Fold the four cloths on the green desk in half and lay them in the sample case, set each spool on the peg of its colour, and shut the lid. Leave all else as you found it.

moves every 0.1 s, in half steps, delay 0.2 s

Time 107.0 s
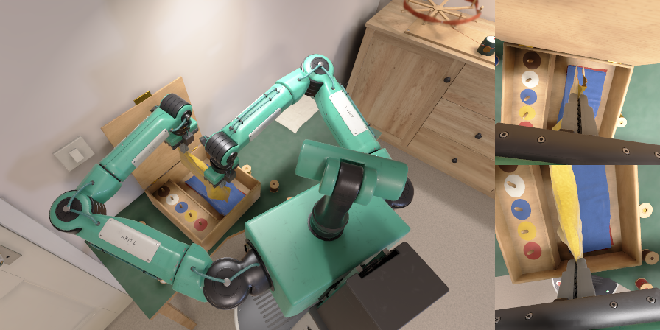C555 R472706374489599510566500575003e547638430 L438699406489599510567500575002e391658325

R498514494 L496508493
L501502497
R502500499
L502498499
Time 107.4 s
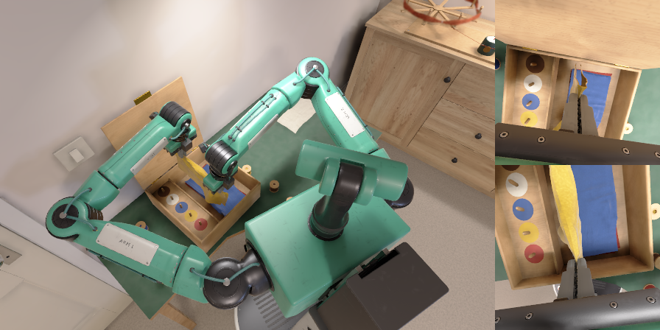C555 R470709373487599511566500575003e545640429 L436701404487599511566500575002e390659323

hold
hold
hold
hold
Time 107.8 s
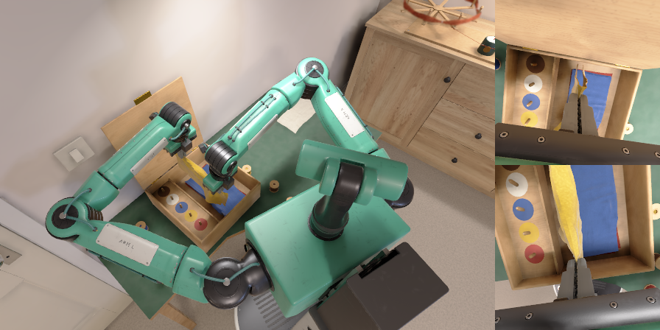C555 R470709373487599511566500575003e545640429 L436701404487599511566500575002e390659323

hold
hold
hold
hold
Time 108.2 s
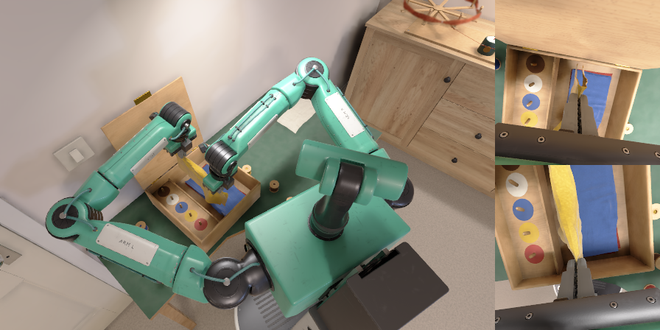C555 R470709373487599511566500575003e545640429 L436701404487599511566500575002e390659323

hold
hold
hold
R503500498 L503500501
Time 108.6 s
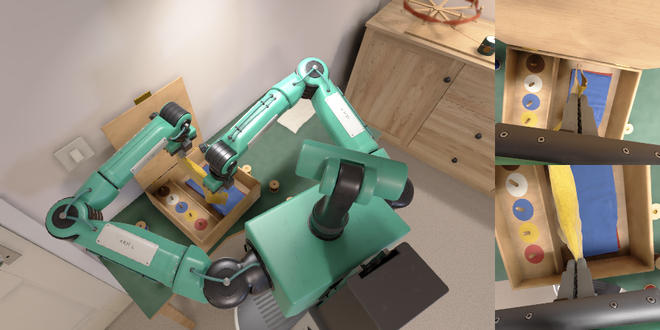C555 R470709373487599511566500575003e545640429 L436701404487599511566500575002e390659323

L502504499500500500500
R503502498498500497500 L502512499499500498500
R502506496497500495500 L499518498498500497500
R501508494495502496500 L499522498495500496500
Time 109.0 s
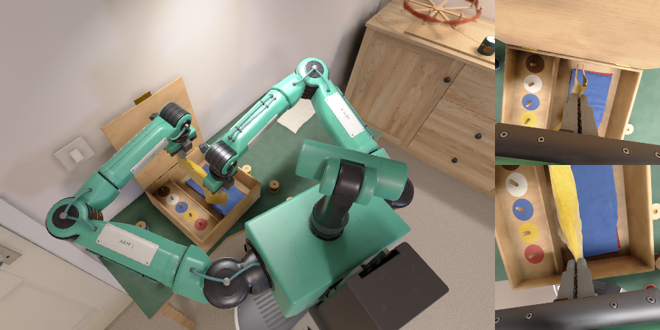C555 R470709373488599511566500575003e545640429 L436703404488599511566500575002e390660323

R503508493494500494500 L498526497494500494500e498512501
R502508492494500494500 L499528496494500494500e497508495
R499508491494500494500 L497528495494500494500e497512495
R495508489494500494500 L493528493495500496500
